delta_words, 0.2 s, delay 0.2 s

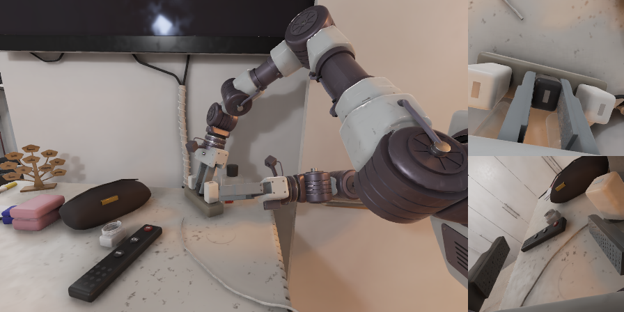R -17 229 506, -99 6 -11, -7 51 86, 104. L -94 279 627, -27 94 -18, -56 0 83, 27. Camera 320, 1 26 97, 100 -2 0

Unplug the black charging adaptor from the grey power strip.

R right 0 L up 1 near 3 ccw 2 close 27
